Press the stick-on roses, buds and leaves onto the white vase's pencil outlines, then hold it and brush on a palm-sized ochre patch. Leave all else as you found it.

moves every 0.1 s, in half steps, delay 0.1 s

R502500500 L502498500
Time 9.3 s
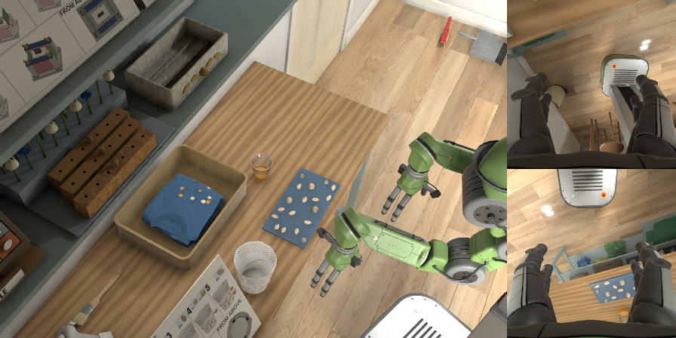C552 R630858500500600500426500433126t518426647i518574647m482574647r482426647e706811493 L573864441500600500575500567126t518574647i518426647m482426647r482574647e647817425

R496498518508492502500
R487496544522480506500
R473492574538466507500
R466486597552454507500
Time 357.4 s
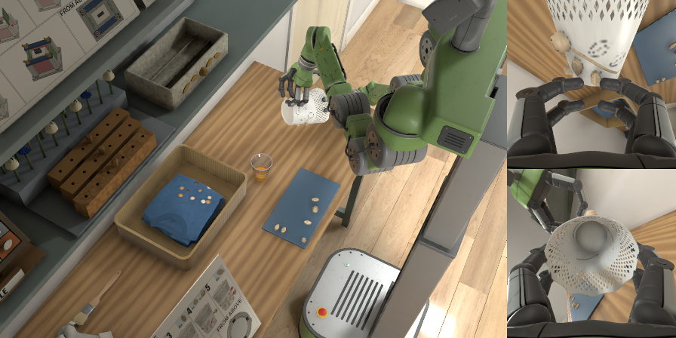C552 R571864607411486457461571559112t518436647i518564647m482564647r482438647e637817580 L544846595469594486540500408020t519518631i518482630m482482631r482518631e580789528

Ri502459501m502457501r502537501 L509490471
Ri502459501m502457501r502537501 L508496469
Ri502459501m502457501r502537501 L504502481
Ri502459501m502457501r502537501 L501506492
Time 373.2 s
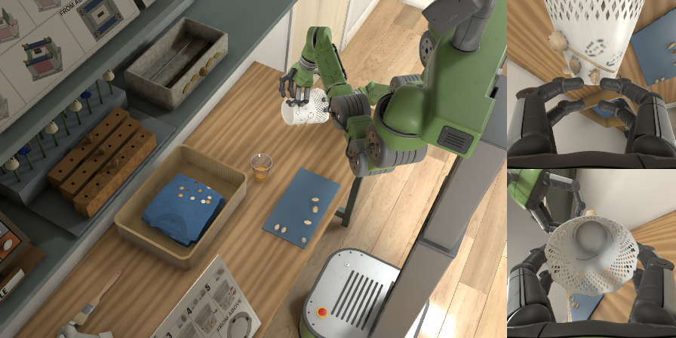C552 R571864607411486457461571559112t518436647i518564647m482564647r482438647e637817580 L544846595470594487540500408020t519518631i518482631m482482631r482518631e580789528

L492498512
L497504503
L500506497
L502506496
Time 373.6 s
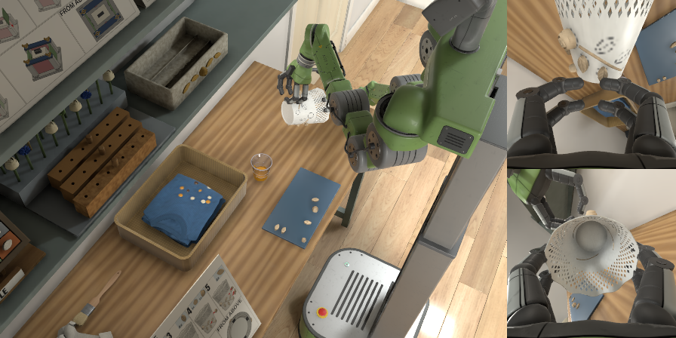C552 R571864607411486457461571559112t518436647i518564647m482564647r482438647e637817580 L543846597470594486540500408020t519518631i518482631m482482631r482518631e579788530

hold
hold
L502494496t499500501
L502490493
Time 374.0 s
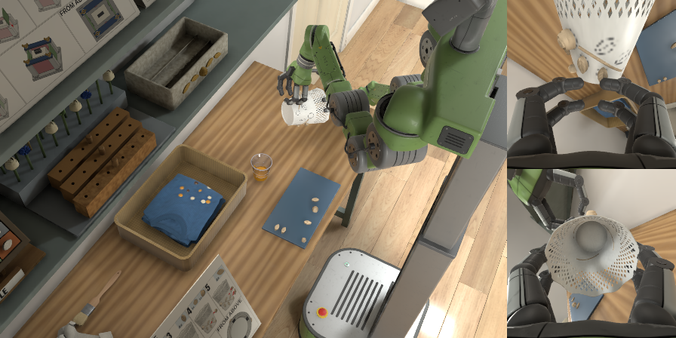C552 R571864607410487458461571559112t518436647i518564647m482564647r482438647e637817580 L543846597470594487540500408020t519518630i518482631m482482631r482518631e579788530

L507492486
L513498481
L510504484
L504508492t501500500
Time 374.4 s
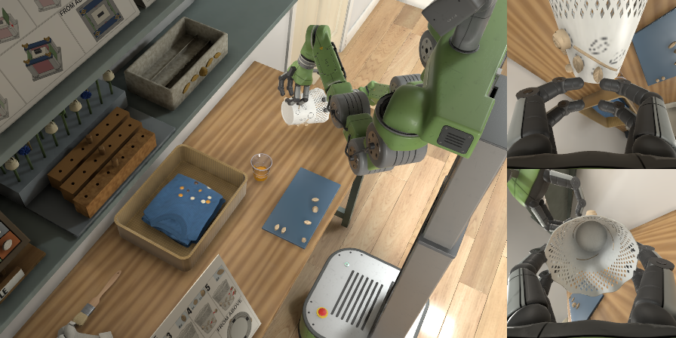C552 R571864607411486457461571559112t518436647i518564647m482564647r482438647e637817580 L544845595470594487540500408020t518518631i518482631m482482631r482518631e580790527

L500506497
hold
hold
hold
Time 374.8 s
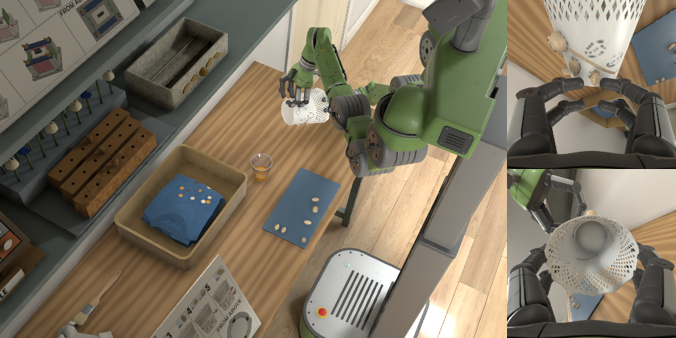C552 R571864607411486457461571559112t518436647i518564647m482564647r482438647e637817580 L544847595469594487540500408020t519518631i518482631m482482631r482518631e580790528

L502498496
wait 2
L500498500
hold
L500498500
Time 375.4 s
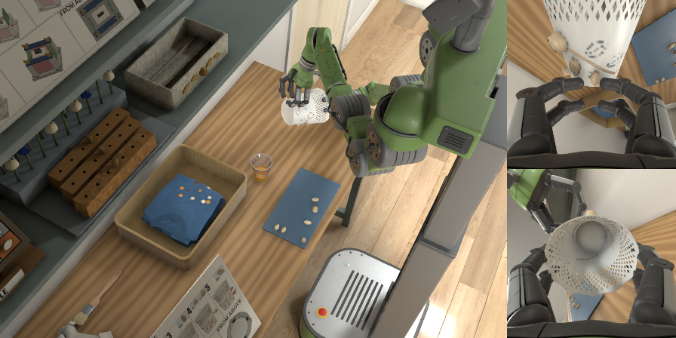C552 R571864606411486457461571559112t518436647i518564647m482564647r482438647e637817580 L544847595469594487540500408020t519518631i518482631m482482631r482518631e580790528

L500498500
hold
hold
hold
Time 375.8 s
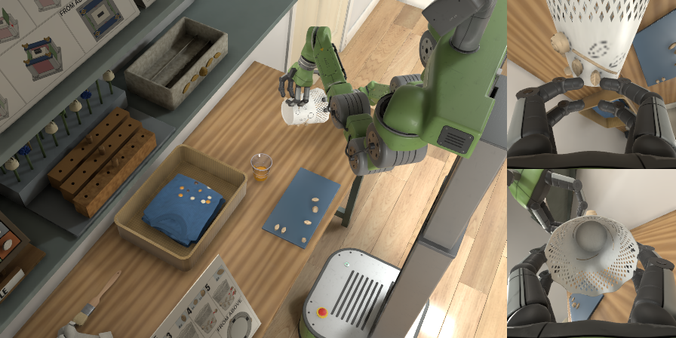C552 R571864607411486457461571559112t518436647i518564647m482564647r482438647e637817580 L544847596469594486540500408020t519518631i518482631m482482631r482518631e580789528

L502494493
L505490488
L508490475
L510492468
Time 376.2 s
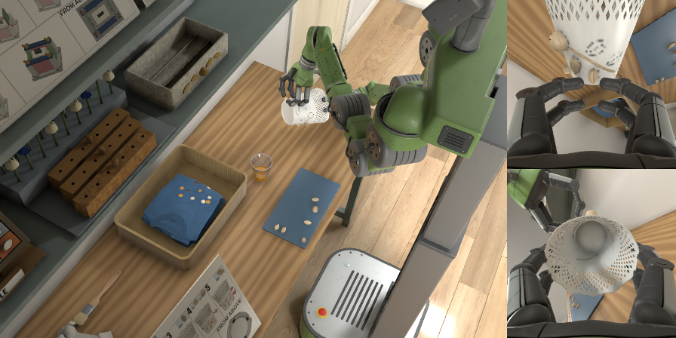C552 R571864607411486457461571559112t518436647i518564647m482564647r482438647e637817580 L544845594469594487540500408020t519518631i518482631m482482631r482518631e581790526

L506498474
L502502487
L502508496
L502508499
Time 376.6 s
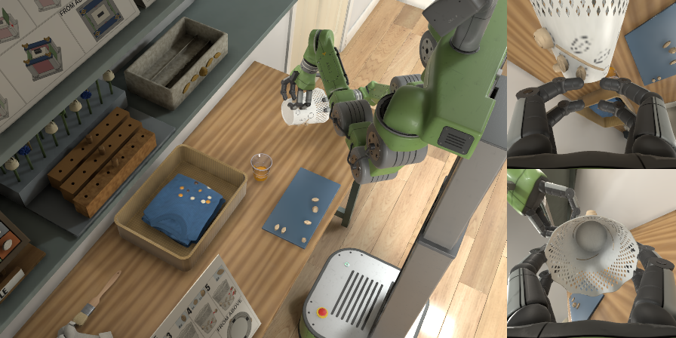C552 R571864606411486457461571559112t518436647i518564647m482564647r482438647e637817580 L545846591469594487540500408020t519518631i518482630m482482631r482518631e581792524

L502506499
hold
L502494496
L502488499
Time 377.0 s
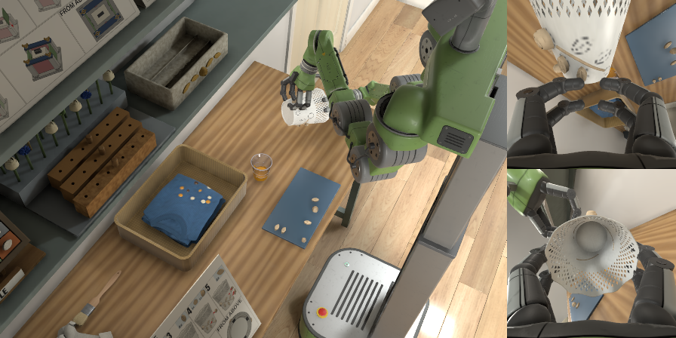C552 R571864607411487457461571559112t518436647i518564647m482564647r482438647e637817580 L545846591469594487540500408020t519518631i518483630m482482631r482518631e581792524

L498490507
L496498514
L496506511
L500510503
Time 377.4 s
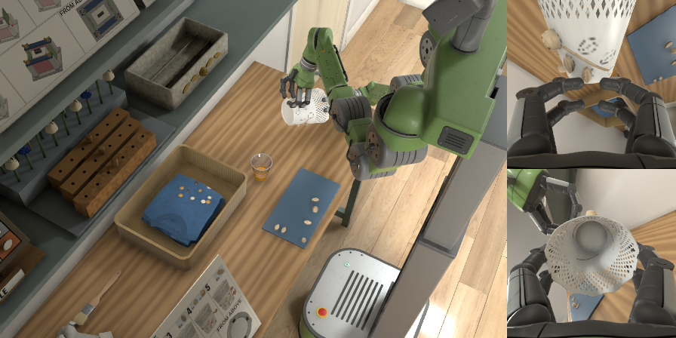C552 R571864607411486457461571559112t518436647i518564647m482564647r482438647e637817580 L545846593470594486540500408020t519518631i518482630m482482631r482518631e581790526

hold
hold
L502498496
hold
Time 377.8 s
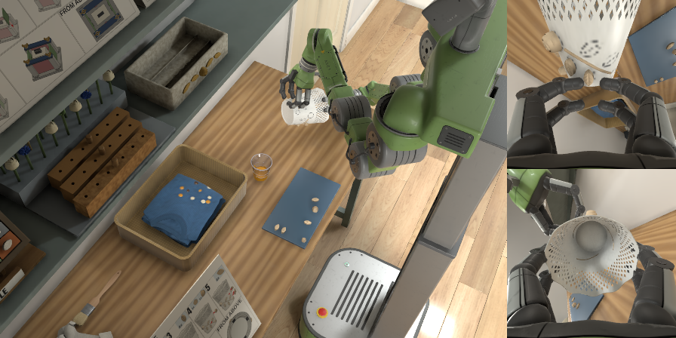C552 R571864606411486457461571559112t518436647i518564647m482564647r482438647e637817580 L545847593470594486540500408020t519518631i518482630m482482631r482518631e581790526

Le500508500
hold
hold
L502496493
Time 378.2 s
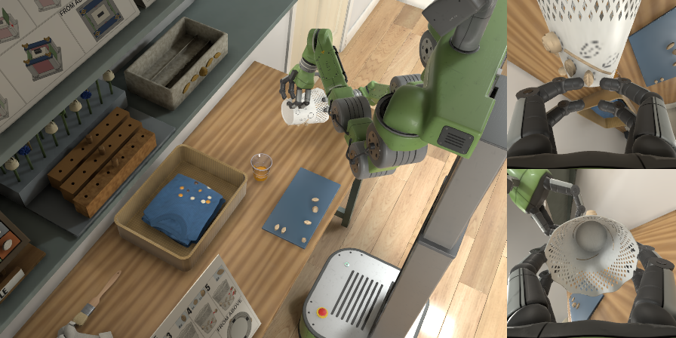C552 R571864607411486457461571559112t518436647i518564647m482564647r482438647e637817580 L545847594469594487540500408020t519518631i518482630m482482631r482518631e581791526

L504496492
L504496492
hold
hold
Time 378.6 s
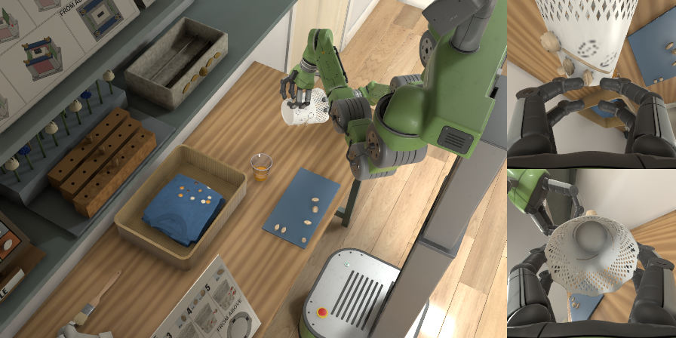C552 R571864606411486457461571559112t518436647i518564647m482564647r482438647e637817580 L545846593469594487540500408020t519518631i518482630m482482631r482518631e581791526

hold
L502498496
hold
hold
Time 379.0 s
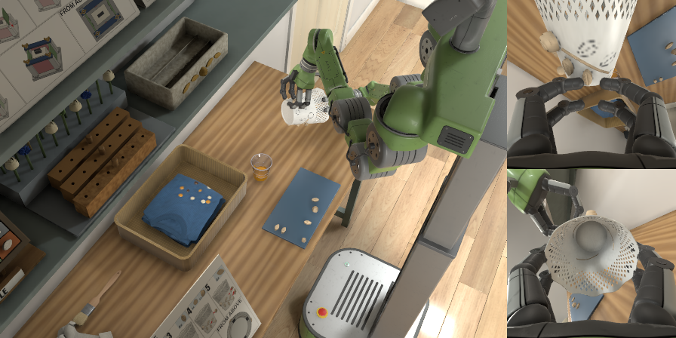C552 R571864607411486457461571559112t518436647i518564647m482564647r482438647e637817580 L545846593469594487540500408020t519518631i518482630m482482631r482518631e581791525

hold
L499492498
L498486501500498500500
L500490503497494500500
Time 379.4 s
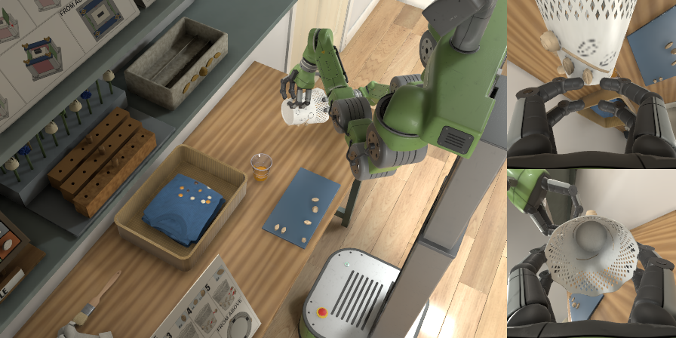C552 R571864606411486457461571559112t518436647i518564647m482564647r482438647e637817580 L545845593470594486540500409020t519518631i518482630m482482631r482518631e581790526

L501500504493488498500
L503506503493490498500
L500506500497496500500
hold
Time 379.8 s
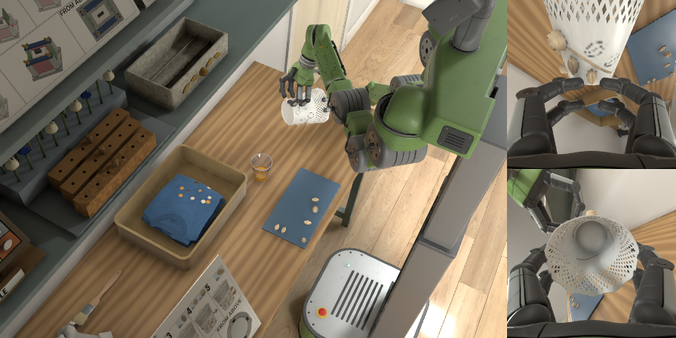C552 R571864607411486457461571559112t518436647i518564647m482564647r482438647e637817580 L545846594471594481546496411020t519518631i518482630m482482631r482518631e580787530

hold
hold
hold
L503500497t500497500i500503500m500503500r500497500
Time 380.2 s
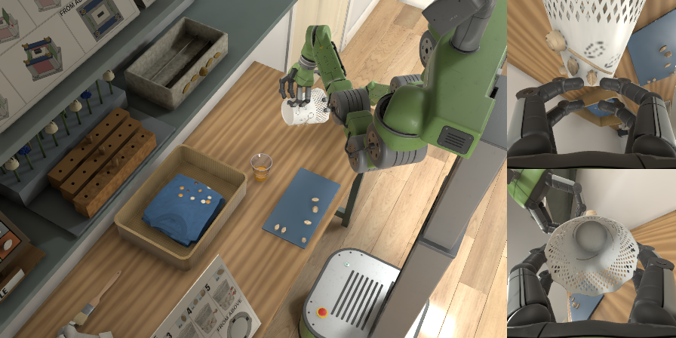C552 R571864606411486457461571559112t518436647i518564647m482564647r482438647e637817580 L545846594471594481546496411020t519518631i518482630m482482631r482518631e580787530

Lt500495500i500505500m500505500r500495500
Lm500505500r500495500
Lt500496500i500505500m500505500r500495500
Lt500497500i500505500m500505500r500495500
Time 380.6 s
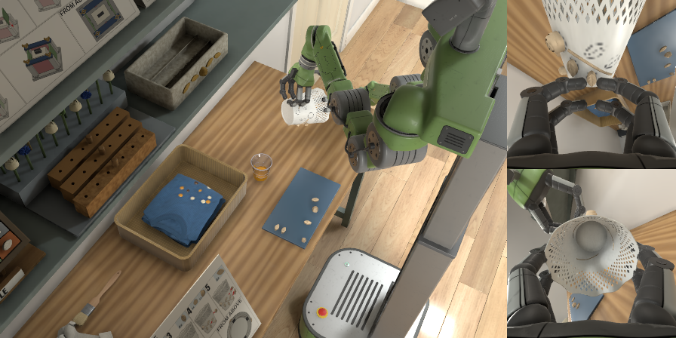C552 R571864607411486457461571559112t518436647i518564647m482564647r482438647e637817580 L545847594471594481545496411010t519513631i518487630m482487631r482513631e580787530

Lt500497500i500505500m500505500r500495500
Lt500501500i500500499m500505500r500495500
L500498497t500501499i500499499m500505500r500495500
Lt500498498i500504498m500502498r500498498
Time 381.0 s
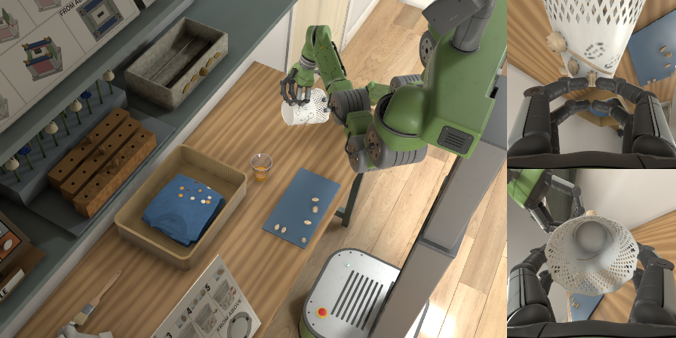C552 R571864606411486457461571559112t518436647i518564647m482564647r482438647e637817580 L545846594471594481545496411009t519513631i518488631m482493631r482507631e580787530

Lt500495497i500508497m500504496r500496496
Lt500494498i500508497m500505496r500495496
Lt500495498i500507497m500504498r500496498
L502496496
L502494496
